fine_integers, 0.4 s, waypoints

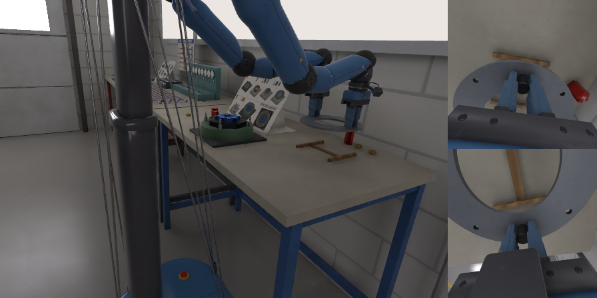R 640 -152 144, 0 0 -100, 100 4 0, 20. L 632 30 144, 0 -1 -100, 100 4 0, 19. Base. Camera -271 -852 402, 45 83 -34, 89 -46 4
63967,-15247,14425,-21743,-22674,11,1952,63171,3000,14421,21730,22648,-79,1942,0,0,0

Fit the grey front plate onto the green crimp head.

63936,-15232,15501,-21707,-22695,-53,948,63122,3012,15458,21707,22691,-32,948,2,12,-3
